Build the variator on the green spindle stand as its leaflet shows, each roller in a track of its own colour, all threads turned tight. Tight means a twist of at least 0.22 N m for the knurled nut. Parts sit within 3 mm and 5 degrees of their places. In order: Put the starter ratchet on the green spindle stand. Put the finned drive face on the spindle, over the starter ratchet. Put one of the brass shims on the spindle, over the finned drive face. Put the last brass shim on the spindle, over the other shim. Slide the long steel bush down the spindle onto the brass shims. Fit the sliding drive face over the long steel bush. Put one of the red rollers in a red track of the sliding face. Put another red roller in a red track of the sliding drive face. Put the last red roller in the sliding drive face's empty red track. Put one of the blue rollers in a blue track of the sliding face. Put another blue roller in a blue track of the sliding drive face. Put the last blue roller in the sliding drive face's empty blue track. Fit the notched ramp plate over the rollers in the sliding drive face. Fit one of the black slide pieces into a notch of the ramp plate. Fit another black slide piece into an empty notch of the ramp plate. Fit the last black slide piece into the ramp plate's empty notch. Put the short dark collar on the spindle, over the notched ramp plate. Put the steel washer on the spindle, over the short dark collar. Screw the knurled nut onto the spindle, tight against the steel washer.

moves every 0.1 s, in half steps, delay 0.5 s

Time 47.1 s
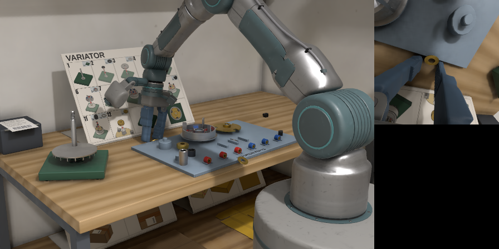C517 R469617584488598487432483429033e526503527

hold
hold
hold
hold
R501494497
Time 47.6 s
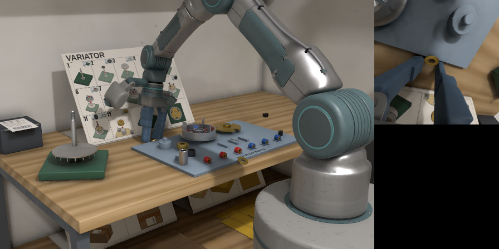C517 R469617584488599487432483429028e526503527

R501488497
R501484497
R501484497
R500488500
hold
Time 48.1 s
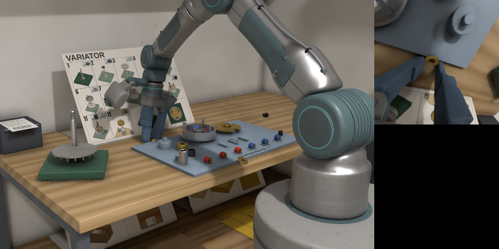C517 R469617584488599487432483429028e526503527

hold
R501498497
hold
R499496498500502500511
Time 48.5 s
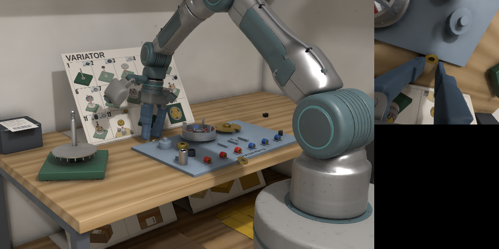C517 R469614584488598487432483429026e527502526

R497496499502510499500
R497498499504514499500
hold
hold
hold
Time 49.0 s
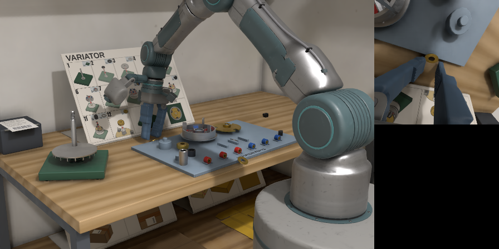C517 R469614584488598487432483429026e527502526

R499500498
R501506497
R503512497500500500494
R504510499
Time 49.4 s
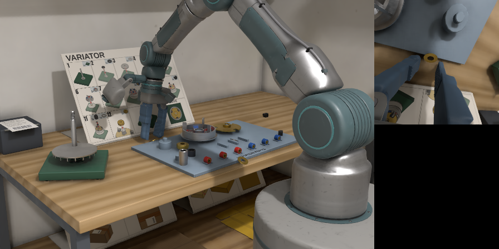C517 R469614584488599489427484433037e527501525

R504504499
hold
R501500497
R501500497
R501502497
